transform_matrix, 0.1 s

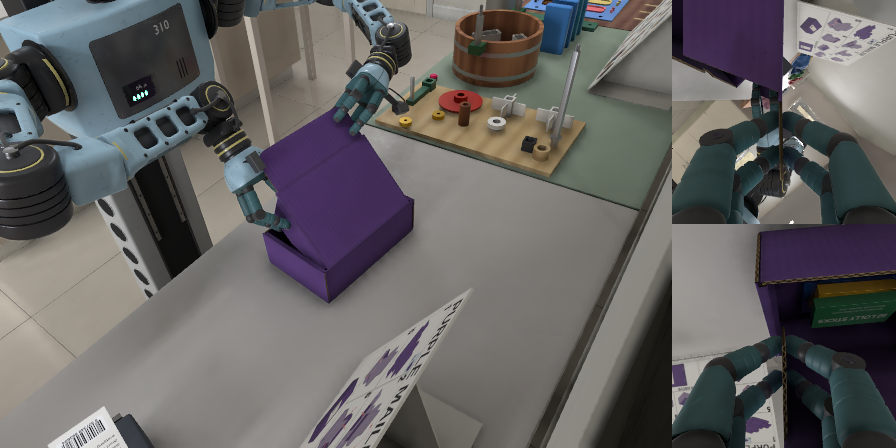R 441 -57 925, 63 -6 -78, 17 98 7, 0, tips 18 -7 130, 19 6 130, -19 6 130, -19 -6 130. L 443 133 1011, 12 -96 -25, 72 -9 69, 0, tips 19 4 130, 19 -9 131, -19 -9 130, -19 5 130. Base. Camera 917 -491 1486, -47 57 -67, 81 58 -8
right matrix: -0.758 0.173 0.629 0.441 0.176 0.983 -0.059 -0.057 -0.628 0.066 -0.775 0.925; gripper: 0.000; thumb: 0.018 -0.007 0.130; index: 0.019 0.006 0.130; middle: -0.019 0.006 0.130; ring: -0.019 -0.006 0.130
left matrix: 0.686 0.718 0.122 0.443 0.262 -0.087 -0.961 0.133 -0.679 0.691 -0.248 1.011; gripper: 0.000; thumb: 0.019 0.004 0.130; index: 0.019 -0.009 0.131; middle: -0.019 -0.009 0.130; ring: -0.019 0.005 0.130
base: 0.000 0.000 0.000

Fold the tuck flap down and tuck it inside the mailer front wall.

right matrix: -0.767 0.174 0.617 0.439 0.176 0.983 -0.058 -0.058 -0.617 0.064 -0.785 0.920; thumb: 0.018 -0.007 0.131; index: 0.019 0.007 0.130; middle: -0.019 0.005 0.130; ring: -0.019 -0.007 0.130
left matrix: 0.686 0.718 0.122 0.443 0.262 -0.087 -0.961 0.133 -0.679 0.691 -0.247 1.011; thumb: 0.019 -0.010 0.122; index: 0.019 0.014 0.117; middle: -0.019 0.014 0.117; ring: -0.019 -0.017 0.117
